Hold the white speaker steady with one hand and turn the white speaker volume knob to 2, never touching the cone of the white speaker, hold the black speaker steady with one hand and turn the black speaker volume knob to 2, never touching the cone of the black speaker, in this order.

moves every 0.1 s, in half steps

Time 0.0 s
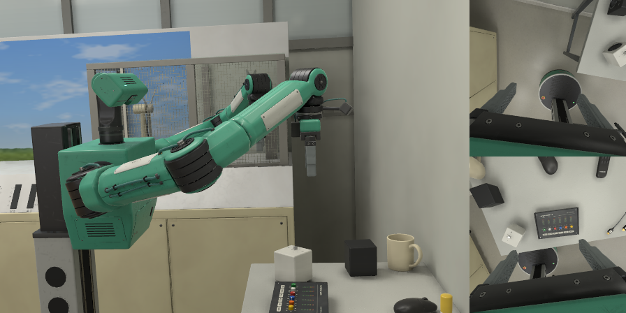C508 R543559582500600500490500400110e474544534 L517560713500600500490500400110e483546789

R497498500 L497498500500500500460
R493508505501496496500e495502493 L501504487500500500460e504490493
R488522513505490488500e482502478 L506514464500502500460e508474483
R484536520506484481500e467500464 L512522443500504500469e512458470
R478546526509480476500e462506459 L516526427500506500500e518450457
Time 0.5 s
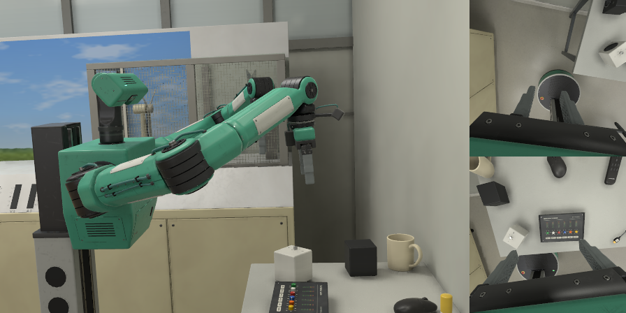C508 R541565586510599503499504400110e470544529 L519563705500600500488500401045e484541786

R476552532512478473500e463524458 L518530419500506500500e532468448
R476556535512476473500e466540457 L521536413500506497500e546490436
R477558536510476471500 L522540411499506499500e551502430
R476556538512476470500 L521538410499506499500
R473554538512474470500 L521536410499506499500
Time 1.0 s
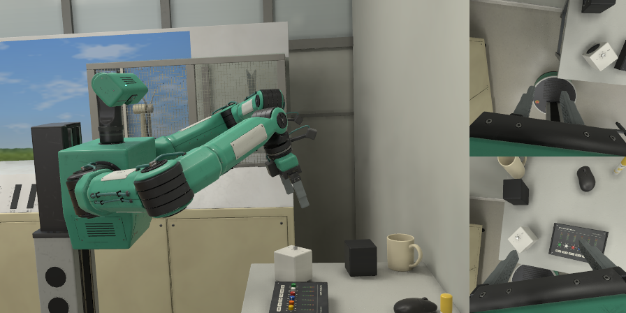C508 R535581595534592517523510403110e460553518 L525573681500600500483500402045e494536769

R472554536510474471500 L519536409500506500500
R473554538510476471500 L521538410500506500500
R473554538512476473500 L521538413499506499500e535510418
R472554539513474471500 L521538413499506499500e531510417
R472552539512474470500 L519536412499506499500e528512414
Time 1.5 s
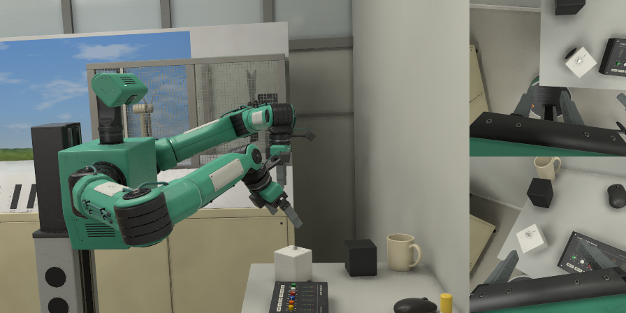C508 R529596605551578536548509412110e450565510 L531584656499600501477500403045e504539747

R472552539510476471500 L521536413499506499500
R472552539510476471500 L522536414499506499500
R473550538510476471500 L520534420499506499500
R474544534509480476500 L516528433500506497500
R478532526508484483500 L511518453
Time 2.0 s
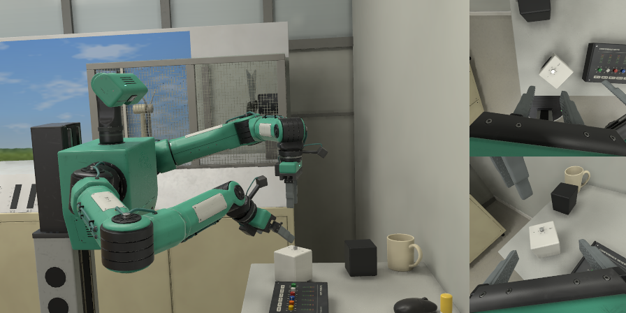C508 R522609615559561553566502425110e442577507 L536593635500600501472501404045e509544725

R484520520505488488500 L507512469499502499500
R491510513501494493500 L504506484
R495504506
hold
hold
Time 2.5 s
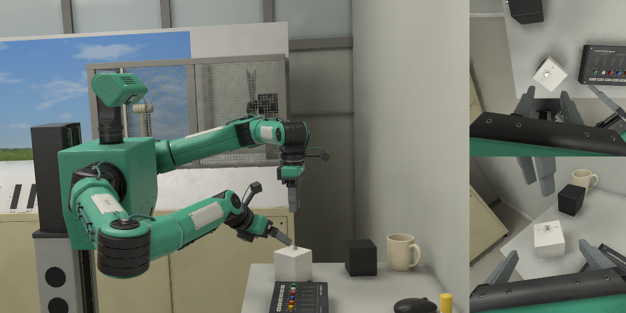C508 R521612616560558556569500427110e440579506 L537594631500600500471500404045e509545720

hold
hold
hold
R497496503 L496496504
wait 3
R509518514501500499500
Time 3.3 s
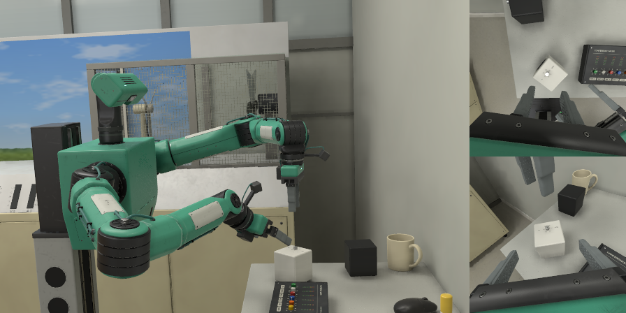C508 R521611616560558556569500427110e440579506 L536594632500600500471500404045e509545721

R521538525
R530554533e543528527
R534560534500500500500
R532558533
R527554530 L497500503
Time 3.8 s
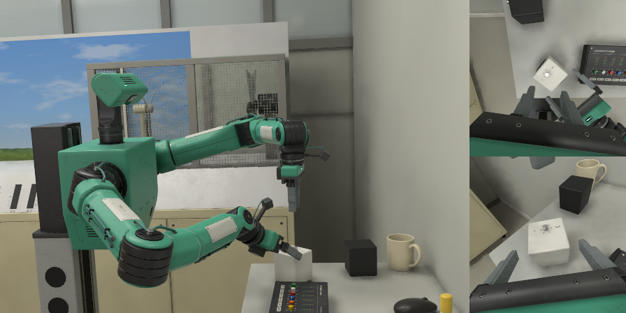C508 R529626624559557557569500428110e450587512 L537594632500600500471500404045e509545721

R522544526 L497516503e501506499
R518536522 L500536503e503514500
R512526517500500500500 L500552503
R509516511 L500560503
R503508506 L500564503
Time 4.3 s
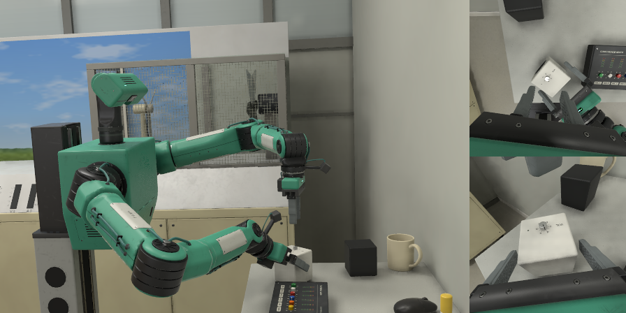C508 R534635629559557557569500428110e456594517 L537605632500600500472500404045e510550721

R500500503500500500460 L500556503
R499498501500500500460 L500540503
R499498501500500500460 L500526503
R497498503500500500460
R497498503500500500490 L497502503
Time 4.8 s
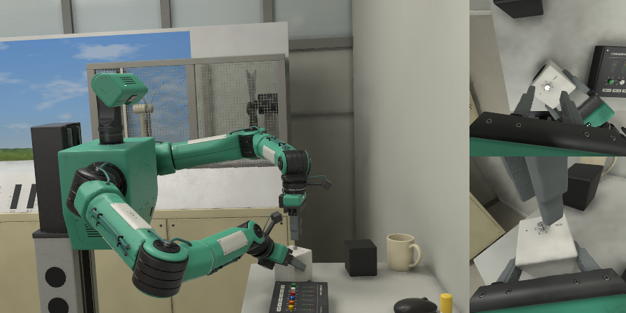C508 R534635629559557557569501428080e456594518 L538615632500600500472500404045e511556721

R497498503500500500490
R497498503500500500490
hold
hold
L497512503500500500478
L494526503e501512499
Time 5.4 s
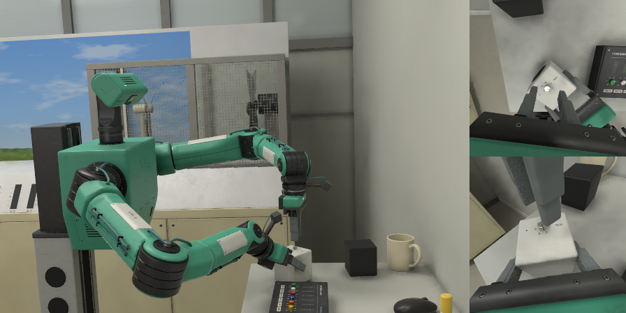C508 R534635629559557557569501428080e456594518 L537617632500600500472500404027e512556721

R499498501 L494532503e501512499
L497528503499500501500
L497522503
L497514503500500500500
L497506503
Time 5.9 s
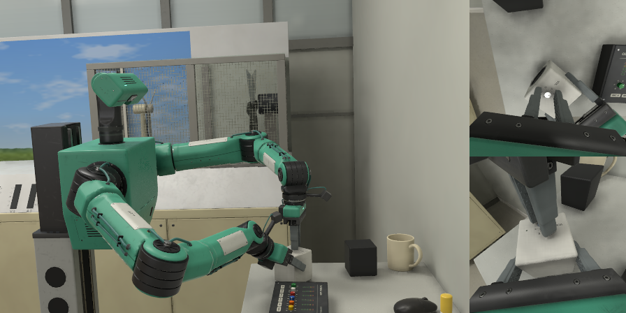C508 R534635629559557557569501428080e456594518 L537623632499600500472500404023e512559721

hold
hold
L499498501500500500477
hold
hold
hold
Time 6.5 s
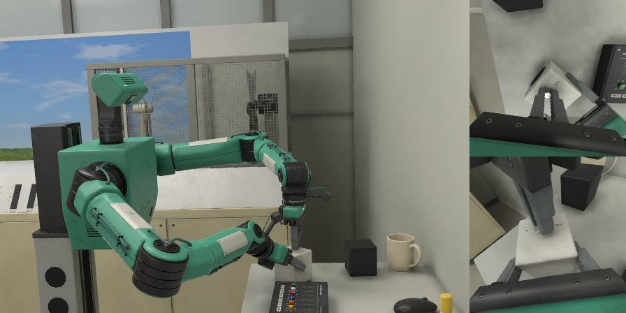C508 R534635629559557557569501428080e456594518 L537623632499600500472500404011e512559721

L497498503500490500500
L497498503500474500500
L497498503500454500500
L499498501500436500500e500496494
L499498501500424500500
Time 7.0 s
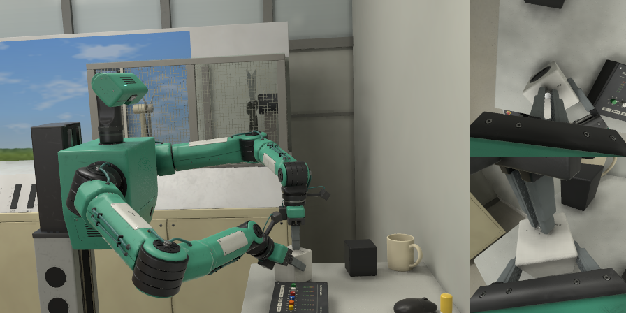C508 R534635629559557557569501428080e456594518 L537623632499600500503500400011e512559721

L499498501500418500500
L499498501500418500500e500494494
L499498501501418499500
L499498501501428499500
L499498501500444500500
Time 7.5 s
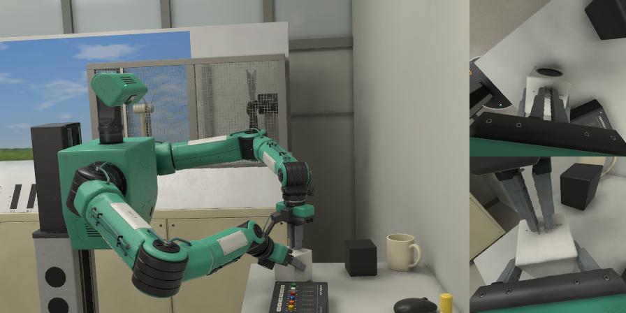C508 R534635629559557557569501427080e456594517 L537623632499600501570501428011e512557721

L499498501499464499500
L499498501499484499500
hold
hold
L499498501500500500513
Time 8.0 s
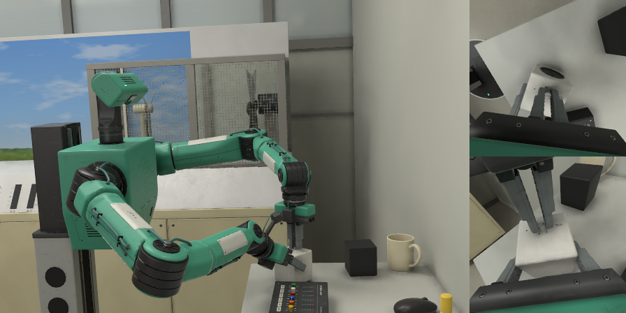C508 R534635629559557557569501427080e456594518 L537623632499600500581501441011e512557721

hold
hold
hold
L499496501
L499484501e499492499
R499498501500500500530 L497468500500502500521e497482497
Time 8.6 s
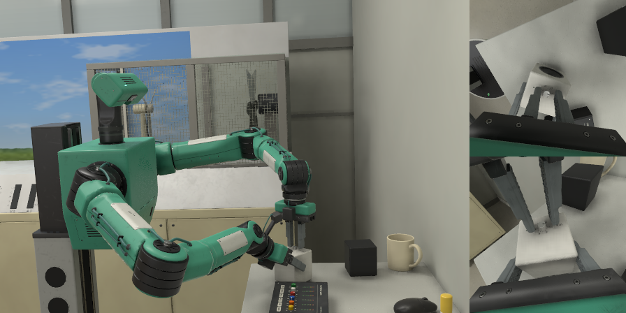C508 R534635629559557557569501428080e456594518 L537621632499600500581501441025e512556721

L496446502e496472499
L499426501e493462499
L500410503
L499406501
L499424501
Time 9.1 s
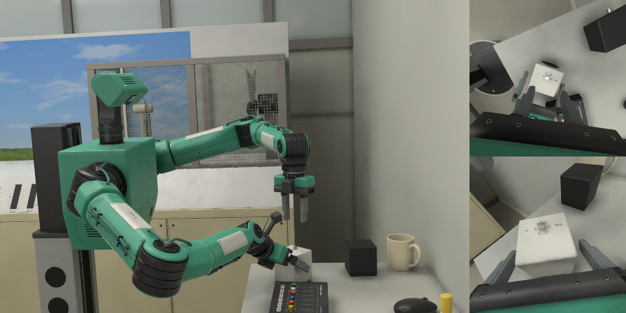C508 R534635629559557557569501428110e456594518 L537601632499600500580501440045e510546721

L499448501
L499472501
hold
L497498503
hold
R496496502 L499498504499500499500
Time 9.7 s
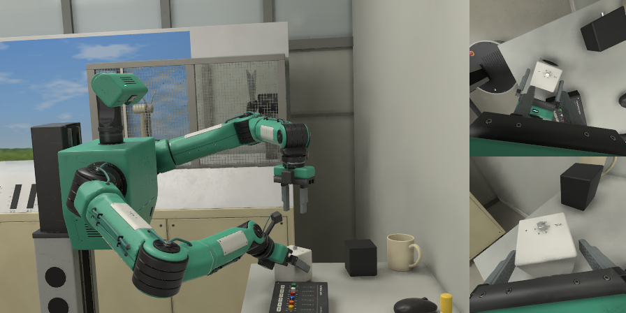C508 R534635629559557557569501428110e456594518 L537596632499600501580501440045e509543720

R490484496 L505502507494502497500
R484468488 L509506511491504495500
R477452478 L512510517488506492500
R469442474 L513510518488508492500
R466432469 L518512519487510491500
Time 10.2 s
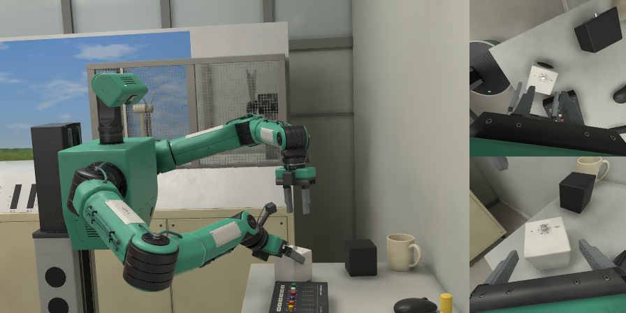C508 R529626624559557557569501427110e451588513 L540598635504600493577492437045e509545727

R465428467500502503500 L519514520483510489500
R475436471502506507500 L522516523481510488500
R488450481505510513500 L522516526481510488500e496524554
R507470490508516518500 L524516525483512489500e495524550
R520484499508520521500 L522516523483512489500e495528547
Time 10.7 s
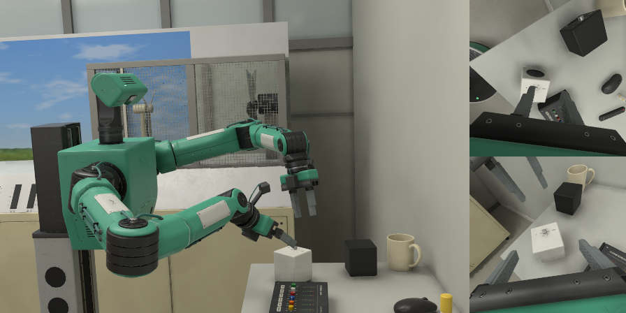C508 R525612617559560554563509423110e445579508 L546602640512596476569474432045e509551741

R527496503509522525500 L522516523483510489500
R531498504511524526488 L522514523481510488500
R531500504511524526500 L519514523481512488500
R530500506509524525500 L519514523481512488500
R531500504509524525500e535494521 L522516523481510488500
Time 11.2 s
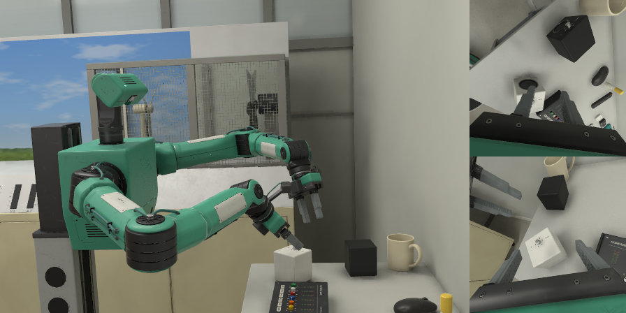C508 R533612618554569548540530413098e454579513 L553607646519589458558456432045e506560754

R531500507511524526500e535492521 L522514523483510489500
R531500507511524526500 L522514523483512489500
R530502506509524525500 L519514523481512488500
R530498506509524525500 L519514523481510488500
R528498505511524526500 L519512523481510488500
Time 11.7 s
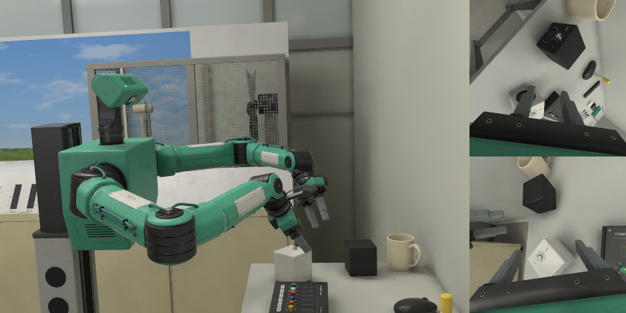C508 R542612619547576544510545411098e463578519 L559611651522578442546439435045e502570765

R530498503511524526500 L521514522481510488500
R530500506511524526500 L521514522483510489500
R530500506511524526500 L519514523483512489500
R530500506509526525500 L519512523481512488500
R530498506509526525500 L518512522481512488500
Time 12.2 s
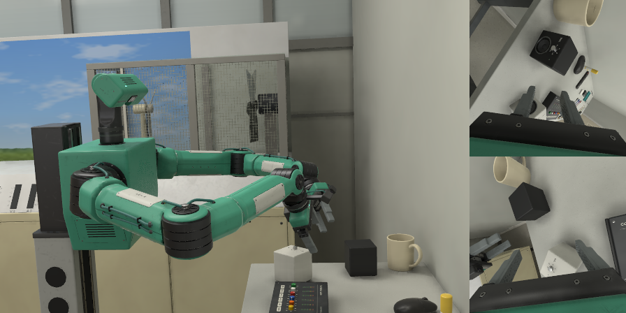C508 R551612620537582543478553418098e470578526 L565615657523565427532425443045e498582773

R530498506512524525500 L519512523481510488500
R528498505512524525500 L519514523483510489500
R528498505509524525500 L518514522483510489500e487546502
R529498507509524525500 L519512520481510488500e487544499
R529498507511524526500 L519512523482510487500e487552493
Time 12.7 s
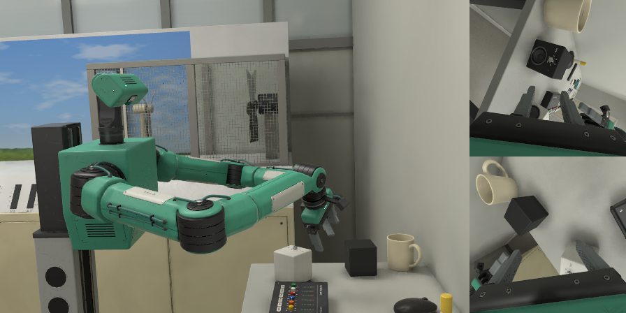C508 R559612622527585545448552432098e477577534 L571619663521549415519413454045e493594775

R530498506512524525500 L518512522482512487500e487558488
R530498506512524525500 L518514522481512488500e490554485
R530498506511524526500 L518512522481510488500e491550481
R529496507509524525500 L516512523483510489500
R529496507509524525500 L516512523483512489500
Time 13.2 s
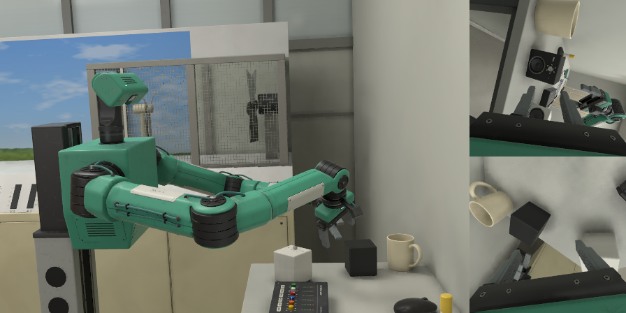C508 R568612623516585549423542452098e484577542 L577623670516532407505405469045e490607772

R528498505511524526500 L518512522481512488500
R530496506512524525500 L518512522482510487500
R530496506511524524500 L518512522484510488500
R529496507509524525500 L516510523483510489500
R530496506511524526500 L516512523483510489500
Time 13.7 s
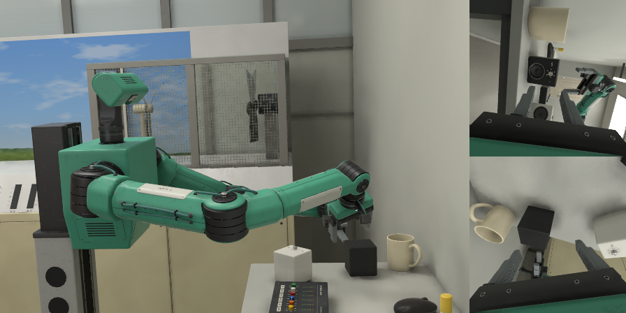C508 R577612625507583556406525475098e490577553 L582626676508514401492401485045e490616764

R531498507511524526500 L514510521485510489500
R529498507509524525500 L512508517487510491500
R524496506509522522500 L509504514490508493500
R520494505508518518500 L508504512491504495500
R513496504505512513500 L503502508493504496500
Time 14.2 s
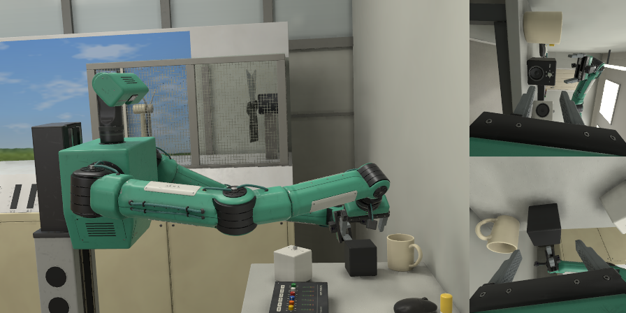C508 R585611627501578563400504497098e495577565 L586629681501502400484401498045e494617754

R509498502505508507500 L500502506
L499498501499502499500
R499498499500502500500
hold
R496498499
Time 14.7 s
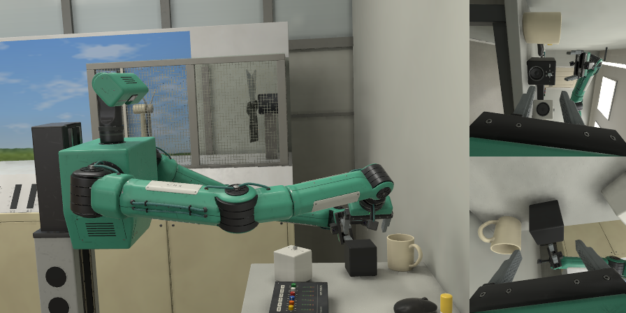C508 R586611627501577564400501501098e496576567 L586630682500500400483402501045e495616752

R496500499500500500500
hold
hold
R496496499 L497496497
R494496497 L496496496
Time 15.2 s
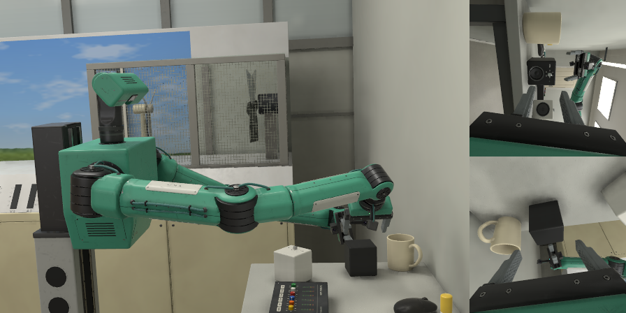C508 R586611627501577564400501501098e496576567 L587630682500500400483401500045e495616752

L496496496
hold
hold
R498520511
R498544523
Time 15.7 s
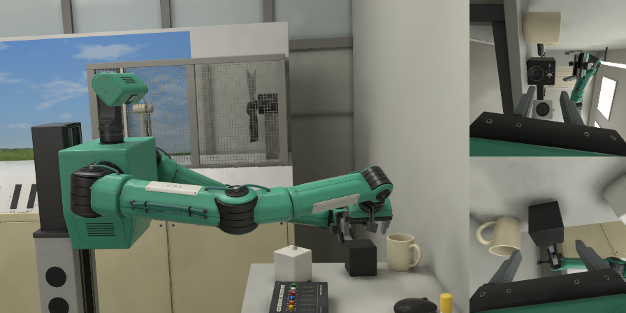C508 R586615628501577564400501500098e496577567 L586630682500500400483402500045e495617752

R497562533
R497568535501500501500
R496568534
R496560531 L496496496
R495550526 L496496480
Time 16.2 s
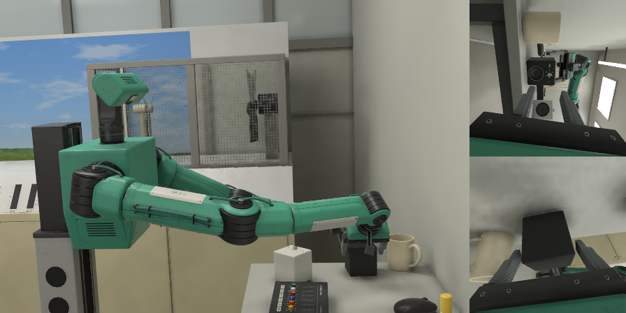C508 R586632637500576564400500500098e497586574 L586630681500500400483401500045e495617752

R494540521 L497498462
R496528516 L498498443
R496518510 L497498432e513500463
R496508504 L497498432501498499500e513498466
R496502502500500500460 L498496438e511498464
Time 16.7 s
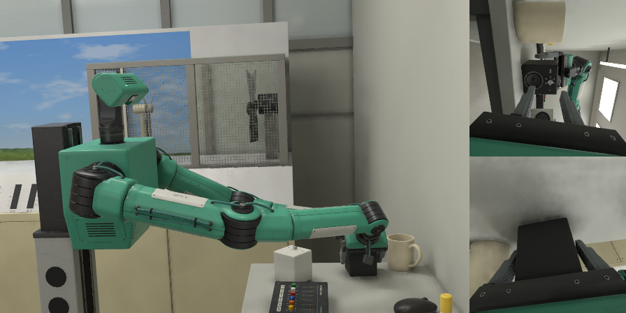C508 R586638640500576564400500500098e497590578 L586630665500500400482402500045e496618746

R496496499500500500460 L498496455e511498467
R496498499500500500460 L497498470
R497498497500500500490 L497498486
R496498499500500500490
R497498500500500500490
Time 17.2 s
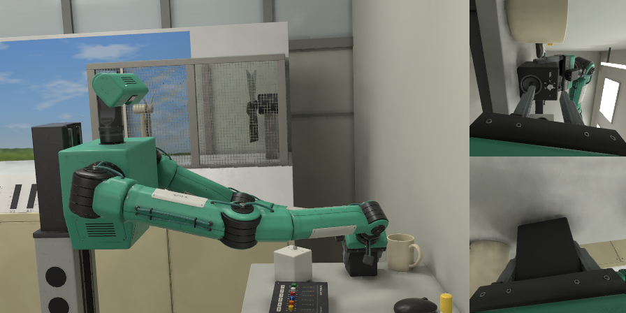C508 R586638640500576565400500500080e497590578 L586630660500500400482402500045e497618742

hold
hold
hold
R496498499 L497494486500500500474
L496490472499502499500
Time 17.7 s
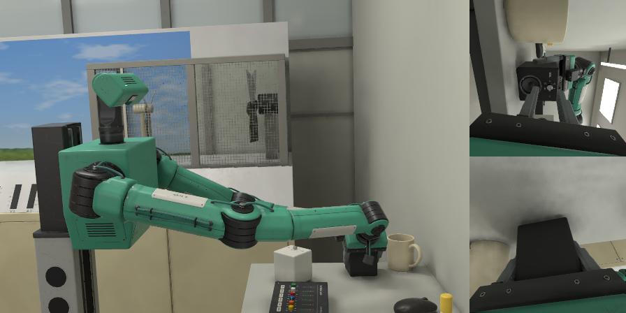C508 R586638640500576565400500500080e497590578 L586629658500500400482402500022e497618742

L497490465
L497494468
L496496475
L497496483
hold
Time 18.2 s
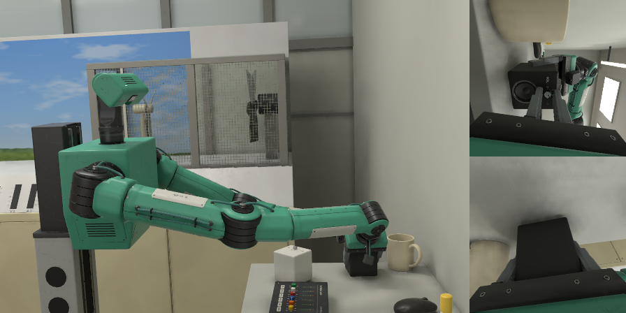C508 R586638640500576565400500500080e497590578 L586628651499499400482402501019e498618737

L497498497
L497498500500500500481
hold
hold
hold
L497498500500500503500
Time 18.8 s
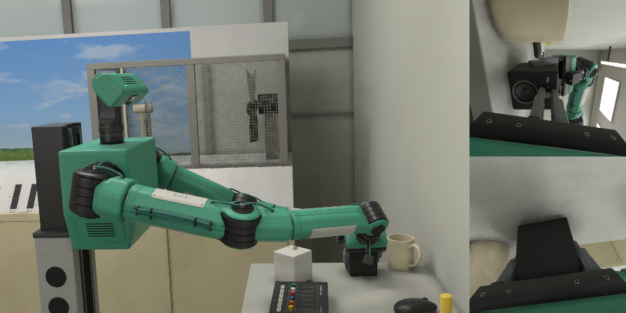C508 R586638640500576565400500500080e497590578 L586628651499499400482402501011e499618736

L497498500499500516500
L497498500500500535500
L497496500499500557500
L497496500499500572500
L497496500500500579500
